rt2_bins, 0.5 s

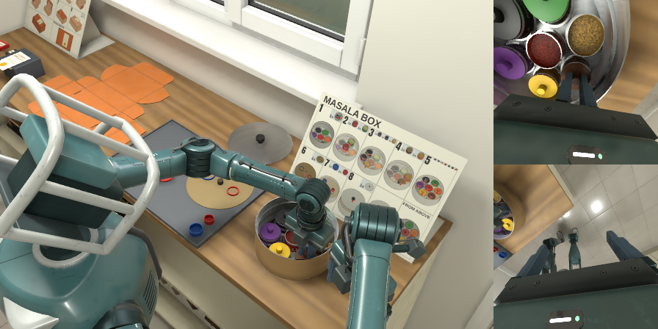R 442 -238 290, 0 0 -100, 0 -100 0, 110. L 528 24 59, 1 -1 -100, 37 -93 1, 15. Base. Camera 86 -553 1035, 31 65 -69, 90 -43 0

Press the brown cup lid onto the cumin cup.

0 128 128 128 128 128 128 0 128 128 128 128 128 128 191 128 128 128
